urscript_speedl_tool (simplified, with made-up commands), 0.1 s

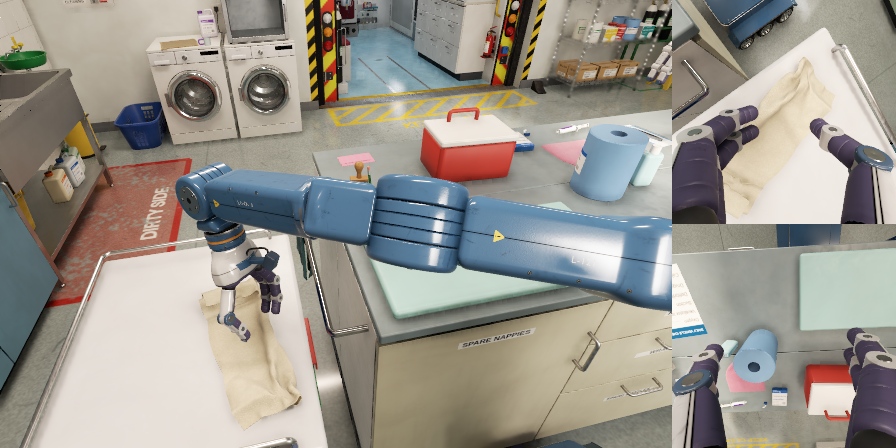R 741 254 855, 0 100 0, -98 0 -21, 126, tips 0 -75 146, 12 74 147, -12 74 147. L -149 519 436, 20 95 -22, -44 -12 -89, 54, tips 0 36 145, 12 -35 147, -12 -35 147. Camera 676, -2 59 80, 100 3 0

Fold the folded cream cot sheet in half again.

right: speedl(in_tool([0.000, 0.000, 0.000, 0.00, 0.00, 0.00]), a=5)
right: rq_move(0)
right: set_thumb([0.000, 0.000, 0.000])
right: set_index([0.000, 0.000, 0.000])
right: set_middle([0.000, 0.000, 0.000])
left: speedl(in_tool([-0.073, -0.072, -0.091, 0.18, -0.37, -1.32]), a=5)
left: rq_move(145)
left: set_thumb([0.000, 0.000, 0.000])
left: set_index([0.000, 0.000, 0.000])
left: set_middle([0.000, 0.000, 0.000])
